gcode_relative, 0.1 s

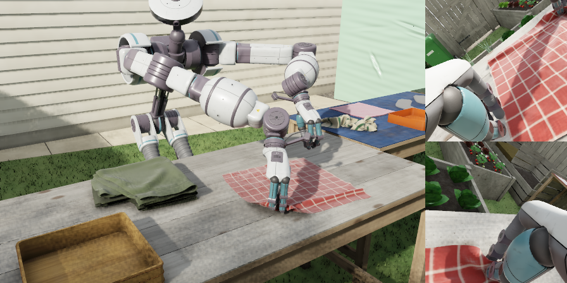R 1047 -127 831, 6 -6 -100, 74 -67 9, 0, tips 21 45 154, 31 62 155, 5 57 153. L 792 237 876, 10 0 -99, -98 14 -10, 4, tips 22 -45 154, 30 -71 155, 6 -70 154. Base. Camera 1803 -798 1383, -81 48 -33, 52 86 -2

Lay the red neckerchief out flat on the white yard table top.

T1 G91 G1 X-1.4 Y1.5 Z4.6 A-2.2 B-2.5 C0.4 S0.2
T2 G91 G1 X0.0 Y0.0 Z0.0 A0.0 B0.0 C0.0 S4.8
